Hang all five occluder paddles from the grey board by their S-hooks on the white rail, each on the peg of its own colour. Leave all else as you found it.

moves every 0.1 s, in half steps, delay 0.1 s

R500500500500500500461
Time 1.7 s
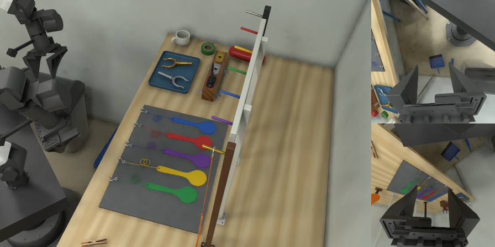C551 R424717407533592523465489593075 L387744496517592465408528528075

R515508500497500503500
R540520498491498510500
R570534496487496516500
R592544498485496517500
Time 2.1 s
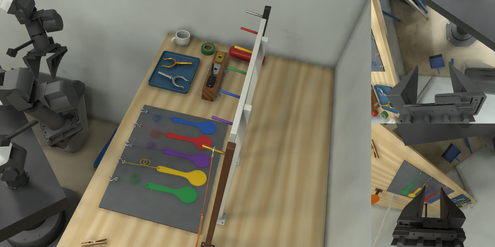C551 R429719406529594520465491593036 L387744496517592465408528528075

R601562498486496519500
R601576497485494517500
R591590494485494517500
R581600496484494518500
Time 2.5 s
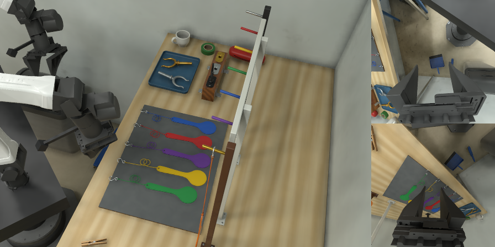C551 R447731406517598512463495593036 L387744496517592465408528528075

R562604498484496520500
R546600500484494520500
R526586500487496516500
R514568503490496513500
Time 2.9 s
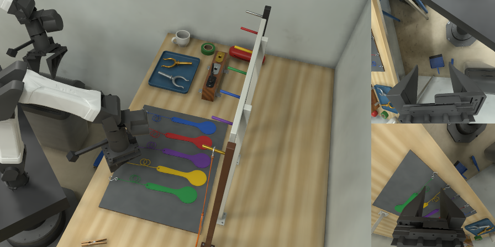C551 R458750405505600503461499592036 L387744496517592465408528528075

R507544501493498509500
R503522503
R503508501
hold
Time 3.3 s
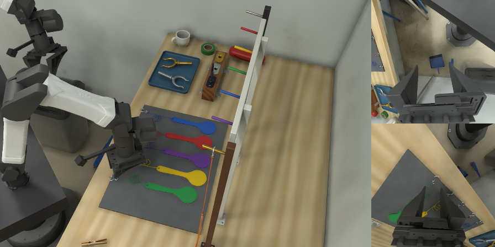C551 R459757405500600500460500591036 L387744496517592465408528528075

hold
R503518503
R503542503498498501500
R502552504
R497544503
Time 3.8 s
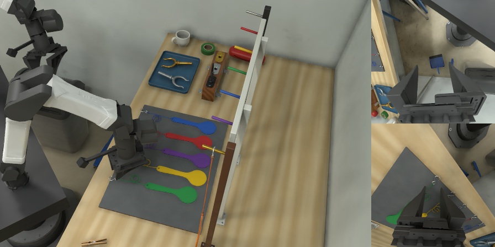C551 R459761406500600499459501591036 L387744496517592465408528528075

R498530501
R499524498498500501500
R498522501
R496520502
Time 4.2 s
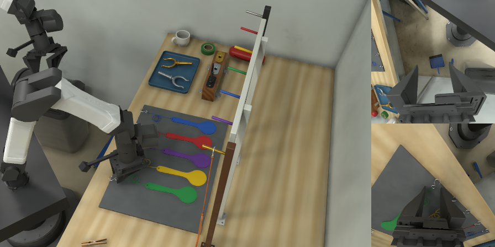C551 R460766406500600499459501591036 L387744496517592465408528528075

hold
R497508499
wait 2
R497508499498500501464
hold
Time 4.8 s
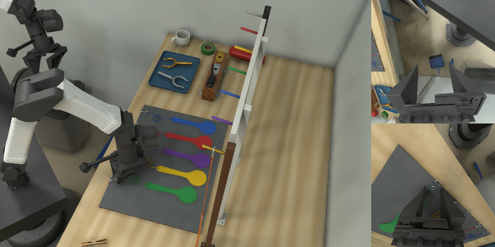C551 R459767406500600499459501591035 L387744496517592465408528528075

hold
hold
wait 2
R500496500506506498500
R506482500510514493500
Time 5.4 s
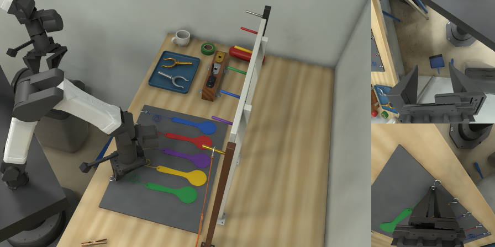C551 R460767406500600499459501591009 L387744496517592465408528528075

R514466498517522489500
R524456494523530482500
R525452492526532480500
R526452494527532482500
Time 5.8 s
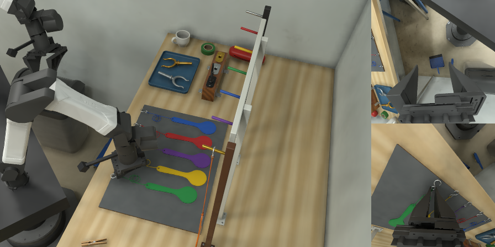C551 R462763406507599508470495595009 L387744496517592465408528528075

R526452494528532484500
R526452494528534484500
R525450492528534484500
R523452492528532484500
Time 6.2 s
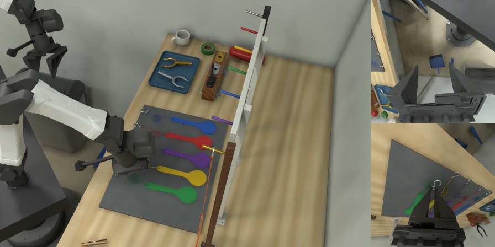C551 R467754404521595522489480597009 L387744496517592465408528528075

R523452492530530483500
R524452494531530485500
R524452494531530485500
R523452497531530487500
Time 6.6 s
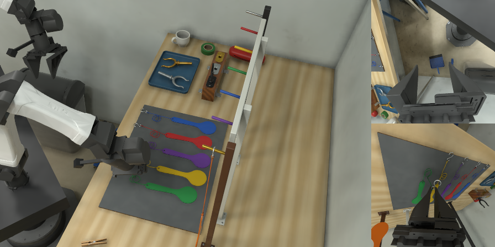C551 R471745403535587533505463593009 L387744496517592465408528528075

R522452495531530487500
R524452494533530486500
R525452492533530486500
R525452492533530486500
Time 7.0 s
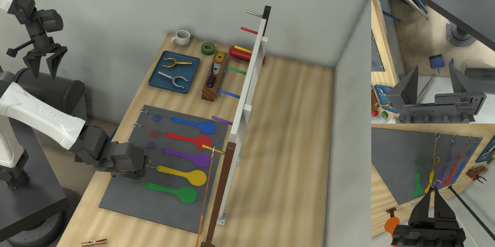C551 R476737402550576541518444581009 L387744496517592465408528528075

R526452494533528486500
R526452494533528486500
R526452494534528488500
R525452492534528488500
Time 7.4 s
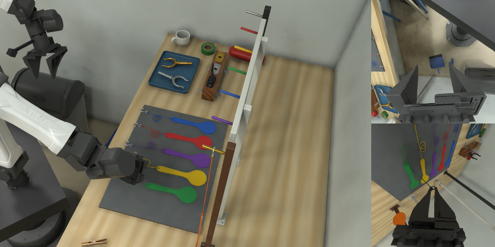C551 R481728401564562545526427563009 L387744496517592465408528528075

R525452492536526487500
R523452492535526485500
R523452492535526485500
R521454493535526485500
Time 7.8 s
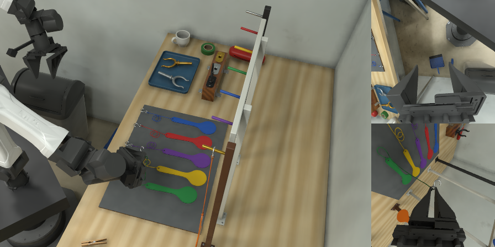C551 R485720399576546545529413540009 L387744496517592465408528528075

R521456493535526485500
R517464495533522486500
R509476496522516491500
hold
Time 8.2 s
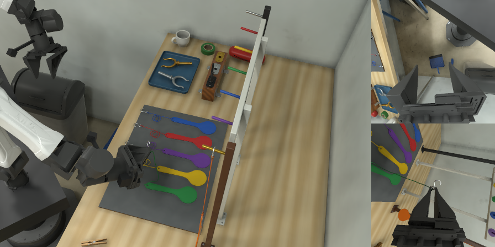C551 R489712398587530540525405516009 L387744496517592465408528528075

hold
hold
hold
hold
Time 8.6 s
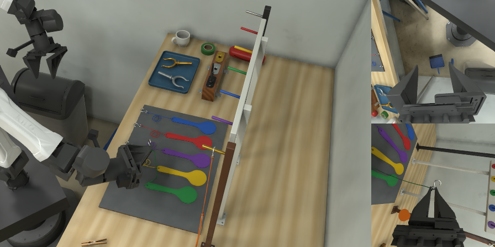C551 R490711398588526539524404511009 L387744496517592465408528528075

hold
hold
hold
hold
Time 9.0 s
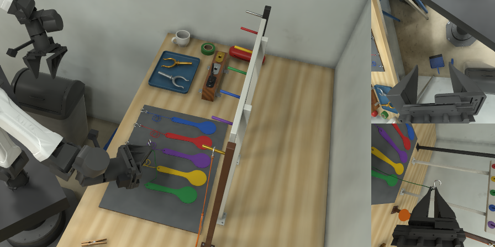C551 R490711398588526539524404511009 L387744496517592465408528528075

hold
hold
hold
hold
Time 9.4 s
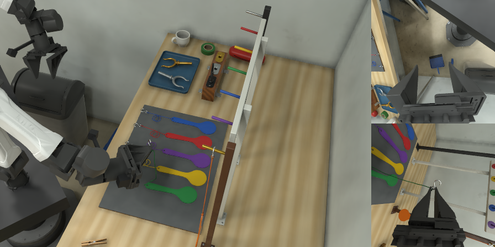C551 R490711398588526539524404511009 L387744496517592465408528528075

hold
hold
hold
hold
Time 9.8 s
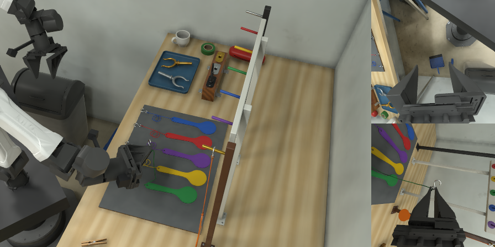C551 R490711398588526539524404511009 L387744496517592465408528528075

hold
hold
hold
hold
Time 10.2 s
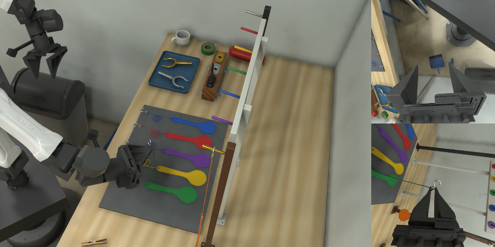C551 R490711398588526539524404511009 L387744496517592465408528528075

hold
hold
hold
hold
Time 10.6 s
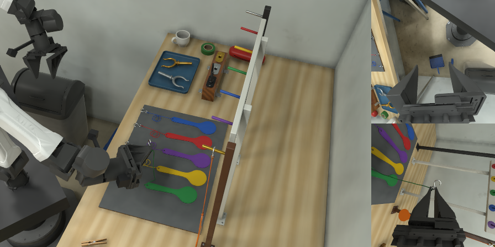C551 R490711398588526539524404511009 L387744496517592465408528528075

hold
hold
hold
hold
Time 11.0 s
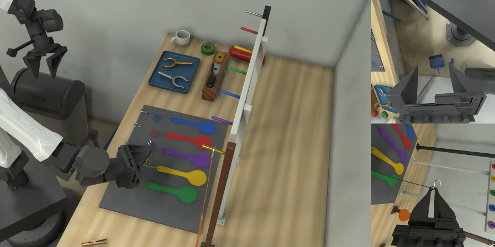C551 R490711398588526539524404511009 L387744496517592465408528528075

hold
hold
hold
hold
R511478495502504499500
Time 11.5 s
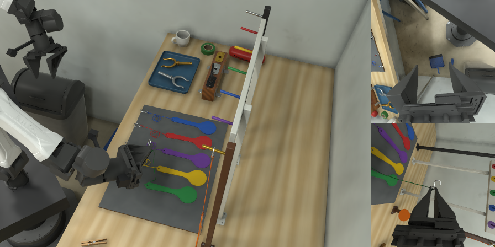C551 R490711398588526539524404511009 L387744496517592465408528528075

R525456492504510498500
R542428487504516498500
R551408487506518498500
R557396487507518497500
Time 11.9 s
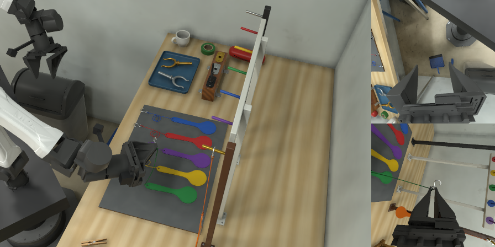C551 R495703396591526533525403507009 L387744496517592465408528528075

R557394485507518497500
R558396484508518499500
R561398485509518501500
R559398486509518501500
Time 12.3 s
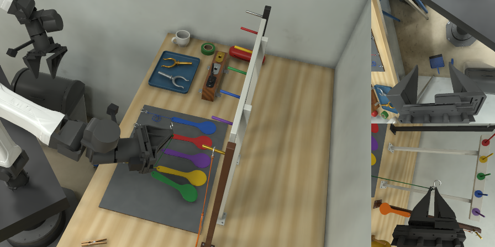C551 R506684393595523523524403499009 L387744496517592465408528528075

R555400487508518499500
R548400490508518499500
R543398493509518496500
R530404500509516496500
